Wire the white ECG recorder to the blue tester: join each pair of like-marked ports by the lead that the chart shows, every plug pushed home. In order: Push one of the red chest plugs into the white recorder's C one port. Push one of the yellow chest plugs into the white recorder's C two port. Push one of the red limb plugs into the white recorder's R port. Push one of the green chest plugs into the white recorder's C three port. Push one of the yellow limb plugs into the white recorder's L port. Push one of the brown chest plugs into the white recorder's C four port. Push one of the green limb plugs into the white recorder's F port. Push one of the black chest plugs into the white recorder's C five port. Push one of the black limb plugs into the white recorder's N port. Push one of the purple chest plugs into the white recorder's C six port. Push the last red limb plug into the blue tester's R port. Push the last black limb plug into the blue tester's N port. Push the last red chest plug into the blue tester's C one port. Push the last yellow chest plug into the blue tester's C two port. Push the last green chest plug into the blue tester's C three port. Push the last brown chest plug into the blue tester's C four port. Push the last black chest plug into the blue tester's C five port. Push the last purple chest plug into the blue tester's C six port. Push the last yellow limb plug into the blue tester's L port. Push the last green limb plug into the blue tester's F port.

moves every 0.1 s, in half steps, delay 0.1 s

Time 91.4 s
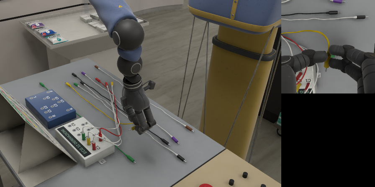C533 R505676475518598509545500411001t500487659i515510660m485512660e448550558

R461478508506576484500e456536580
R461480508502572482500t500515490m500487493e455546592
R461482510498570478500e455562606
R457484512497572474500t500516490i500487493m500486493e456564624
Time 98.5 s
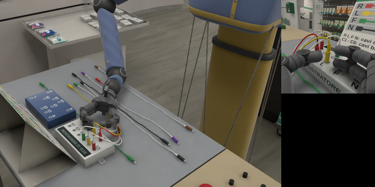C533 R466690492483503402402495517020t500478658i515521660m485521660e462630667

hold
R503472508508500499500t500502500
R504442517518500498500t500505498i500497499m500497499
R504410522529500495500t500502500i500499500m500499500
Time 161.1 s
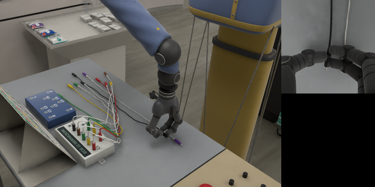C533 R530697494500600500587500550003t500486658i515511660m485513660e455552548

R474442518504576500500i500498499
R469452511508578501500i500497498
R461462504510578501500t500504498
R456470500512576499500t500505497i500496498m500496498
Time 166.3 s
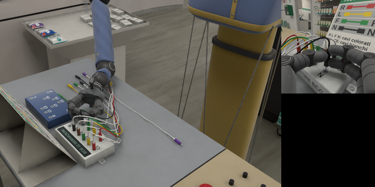C533 R451688501483503402402500517001t500487660i515510661m485511661e456619672

R502506496
R504508502
R507512507502500504500
R509512511501500508500
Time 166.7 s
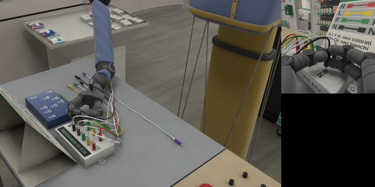C533 R451689501483503402402499517001t500487660i515510661m485511661e456620672

R509506511501500508500
Rt500520486i500484490m500483490
hold
hold
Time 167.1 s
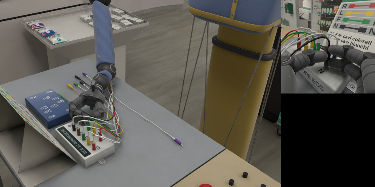C533 R452690502482502402402495517001t500487660i515510661m485511661e457620672

R504508504
R504514504
R506518505e501502494
R503522506
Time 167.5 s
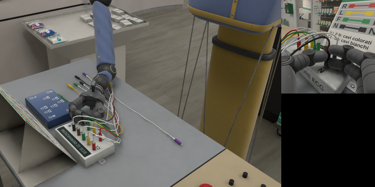C533 R452691502482502402402495518001t500487660i515510661m485511661e457621671

R504520504
R503518506
hold
hold
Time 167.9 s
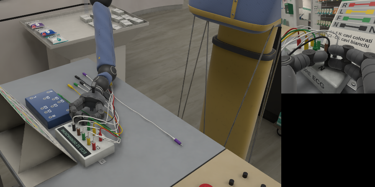C533 R452692502482501402402495518001t500487660i515510661m485511661e457622670

R504510504
R504504504
R504502504
hold
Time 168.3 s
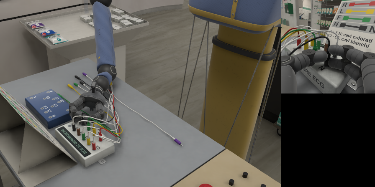C533 R452692502482502402402495517001t500487660i515510661m485511661e457621671

hold
Rt500518487i500486491m500485491
Rt500507493i500495495m500495494
Rt500495499i500507498m500505498
Rt500490500i500511499m500509499
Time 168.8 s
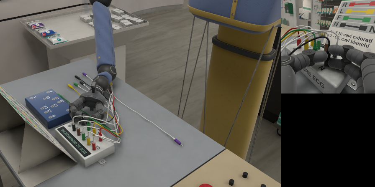C533 R452692502482502402402495518001t500487660i515510660m485512661e457621671

Rt500490501i500512501m500510500
Rt500493500i500507501m500508501
Rt500498499m500506500
Rt500501499
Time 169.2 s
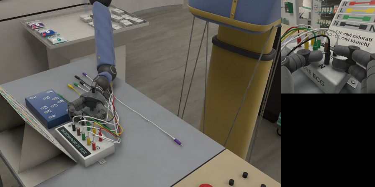C533 R452692502482503402402495517021t500477659i515521660m485521660e457621671

R503496506i500499500m500502500
R505492515m500499500
R506490523m500498500
R508490523m500497500
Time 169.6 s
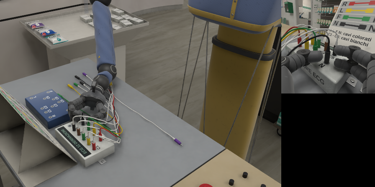C533 R452692504482503402402495518021t500478659i515520660m485523660e457620674

R506492517
hold
hold
R504498500
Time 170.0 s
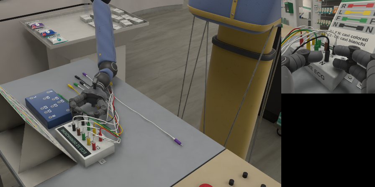C533 R453691507482503402402495517020t500478659i515520660m485520660e457619675

hold
hold
R503472508508500499500
R505444515518500496500t500502498i500498499m500498499e466432535
R504414520527500495500t500502500i500498500m500498500e453396548
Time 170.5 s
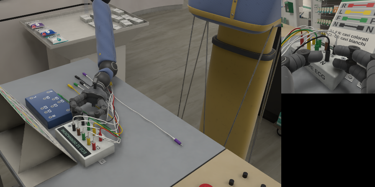C533 R453688508482507402402495518019t500478659i515520660m485520660e454612679

R508398525535496495500t500503498i500497499m500497499
R518404520539486496500t500507497i500494498m500494498
R529418513541476496500t500501500i500499500m500499500
R538440504542464498500t500498502i500501501m500501501
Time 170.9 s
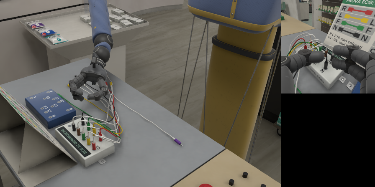C533 R456670512488531406401495511010t500483656i515516659m485516658e445589688

R547464493542452500500
R556482483540444502500i500502501
R558490480540440506500e458460419
R560490478541438510500e454466393
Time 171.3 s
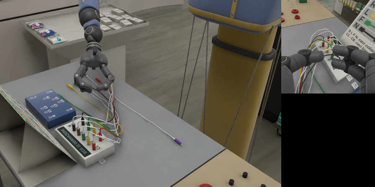C533 R467664511517555418403495477015t500480659i515518660m485518660e438577680

R565488476543436514500e453468363
R567490476540436518500
R569488475536436524500
R569490477533436527500
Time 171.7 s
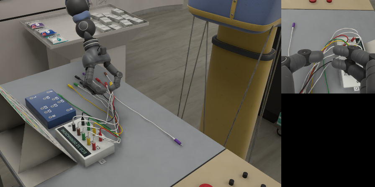C533 R480664507539577449423496436016t500480659i515518660m485518660e429572651

R569492477529436529500e486460314
R571496477525434531500e499456309
R571498477519432532500e510454316
R571500477513430529500
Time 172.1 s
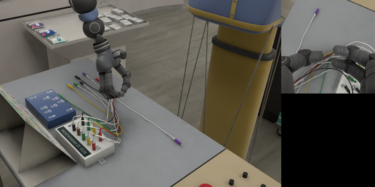C533 R494664503537591481460497408016t500480659i515518660m485518660e428564615

R568504479509426527500
R566508480506424523500
R562512482502424518500
R560514484499422514500e541478387
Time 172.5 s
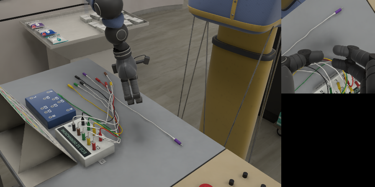C533 R507666500525597502513498401016t500480659i515518660m485518660e435559586

R560518484499422512500e543452390
R556516483497426510500e550412382
R554516485495426510500e550420398
R554514487495426508500e551458415
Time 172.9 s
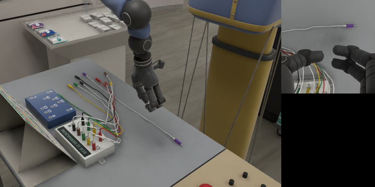C533 R518670496513599510564499423016t500480659i515518660m485518660e445545562

R555516489493426505500e545486432
R555518487492424503500e542494436
R554516487492424503500e544490442
R555518487492424503500
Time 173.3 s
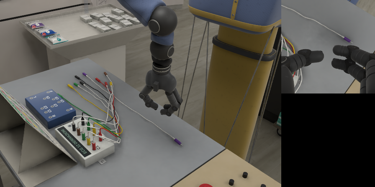C533 R529674494504599509595499470016t500480659i515518660m485518660e455542548

R555516487492424501500
R555520489492424499500e528518465
R554520487492426499500e525520474
R551524489492428497500e525518474
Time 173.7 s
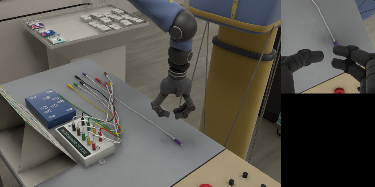C533 R540679491499600504597500525016t500480659i515518660m485518660e462544539

R541530490492440497500e520512480
R524548496496468498500
R508538497498490498500
R502524500
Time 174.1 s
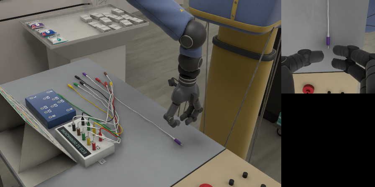C533 R547687489500600500582500557016t500480659i515518660m485518660e466548536

R502504502
hold
hold
R499528508500498500500
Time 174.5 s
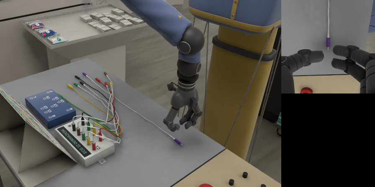C533 R547688489500600500582500557016t500480659i515518660m485518660e466549536

R492558515500494500500
R488578519500494502500
R488578517500494502500e501550508
R495566512e503544506
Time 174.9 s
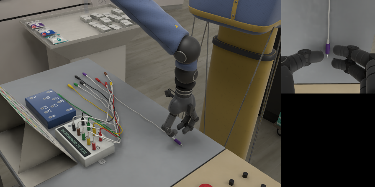C533 R545701492500600501580500560016t500480659i515518660m485518660e466559537

R500544504e501534506
R504522502498500500500e500518504
hold
hold
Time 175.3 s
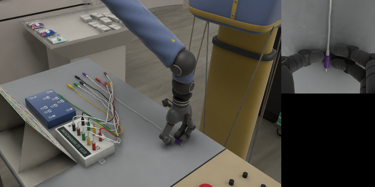C533 R544709493500600500579500561015t500480658i515518659m485518659e466562538

Rt500504501i500497501m500497501
Rt500505501i500496501
Rm500496501
Rt500503501i500496501m500496501
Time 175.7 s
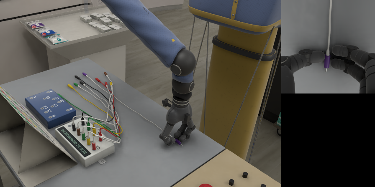C533 R544709493500600500579500561008t500484658i515515659m485515659e466562538

Rt500503501i500496501m500496501
Rt500498501i500496501m500501501
Rt500502498i500498499m500498499
Rt500509494i500492496m500492496
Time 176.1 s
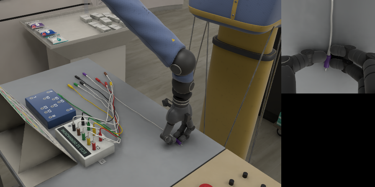C533 R545709493500600500579500561005t500485658i515512660m485513660e466562538

Rt500516490i500488493m500487493
Rt500517490i500487493m500486493
R500500500t500515491i500488494m500487494
R500482500t500512493i500490495m500489495
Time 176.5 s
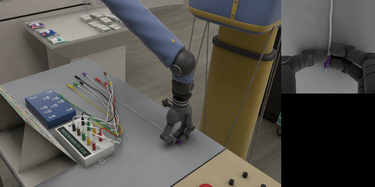C533 R544709493500600500579500561002t500487657i515511658m485512658e466563538

R500460502500504500500t500510494i500491496m500491496
R497438508500522500500t500509496i500493497m500492497
R490428517500544500500t500506497i500494498m500494498
R482426522502562502500t500504498i500496498m500495498e465470533
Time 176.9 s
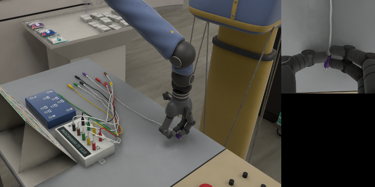C533 R543698495500600499588500547003t500487658i515512660m485512660e462557541

R472430523504574502500t500502499i500498499m500497499e462470536
R462440518506580501500e464474539
R451452511510580499500
R439462504514580499500
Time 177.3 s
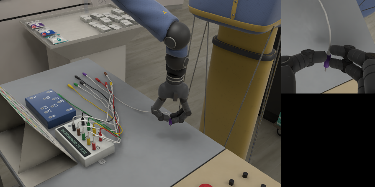C533 R534685499501600503600499493003t500486658i515512660m485512660e454551550

R436470500516580498500i500497499
R432472499515580495500t500504498e458500560
R430470501513578493500e455498568
R430470501511578491500t500505498i500496498m500496498e454504576
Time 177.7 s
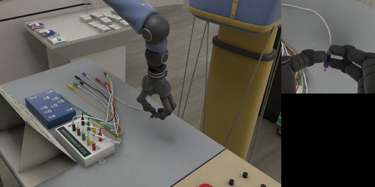C533 R520679499509599511579500438003t500486658i515511660m485512660e445551562

R430472501511578489500e453510586
R430472501510578485500t500506497m500495497e455518592
R428474501508578483500i500495497m500494497e456520600
R421476502506576478500e457524612
